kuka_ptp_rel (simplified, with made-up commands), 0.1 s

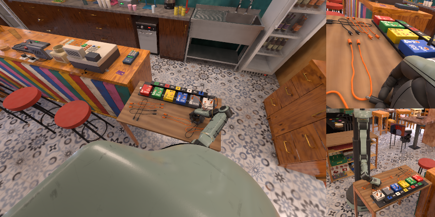R joints 6 26 67 42 -105 -64, 561 94 0, -39 11 -91, 28 96 0, 0, tips 22 42 129, 25 69 131, 8 52 90, -13 48 80. Torso joints 669. Base. Head 38 57. Camera 86 43 817, 44 34 -83, 61 -79 0

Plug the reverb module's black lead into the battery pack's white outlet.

SET_thumb({thumb_x 0.0, thumb_y -2.8, thumb_z -0.9})
SET_index({index_x 0.2, index_y 1.7, index_z -0.8})
